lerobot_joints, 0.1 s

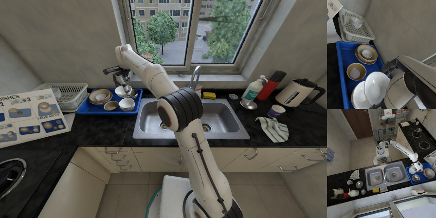R joints -41 34 58 -11 60 -25, 622 535 1029, 0 -1 -100, 67 74 -1, 109, tips 22 2 177, 34 133 179, 9 131 178, -14 61 79, -31 60 72. Torso joints 411. Base. Camera 22 169 1480, 70 9 -71, 13 -99 0
{"j1.pos": -40.8, "j2.pos": 34.4, "j3.pos": 58.0, "j4.pos": -10.8, "j5.pos": 59.8, "j6.pos": -25.0, "grip.pos": 80, "thumb_x.pos": 22.4, "thumb_y.pos": 1.7, "thumb_z.pos": 177.3, "index_x.pos": 33.8, "index_y.pos": 132.6, "index_z.pos": 178.7, "middle_x.pos": 8.5, "middle_y.pos": 131.4, "middle_z.pos": 178.1, "ring_x.pos": -14.2, "ring_y.pos": 61.0, "ring_z.pos": 79.3, "little_x.pos": -31.2, "little_y.pos": 60.0, "little_z.pos": 72.5, "t1.pos": 411.2, "forward.pos": 0.0, "left.pos": 0.0, "turn_left.pos": 0.0}

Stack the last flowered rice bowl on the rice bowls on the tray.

{"j1.pos": -40.9, "j2.pos": 34.4, "j3.pos": 58.9, "j4.pos": -10.5, "j5.pos": 58.9, "j6.pos": -24.7, "grip.pos": 69, "thumb_x.pos": 23.1, "thumb_y.pos": 14.8, "thumb_z.pos": 178.3, "index_x.pos": 33.9, "index_y.pos": 127.5, "index_z.pos": 179.0, "middle_x.pos": 8.6, "middle_y.pos": 124.3, "middle_z.pos": 177.9, "ring_x.pos": -14.8, "ring_y.pos": 60.8, "ring_z.pos": 79.3, "little_x.pos": -30.7, "little_y.pos": 59.9, "little_z.pos": 72.6, "t1.pos": 411.1, "forward.pos": 0.0, "left.pos": 0.2, "turn_left.pos": 0.0}
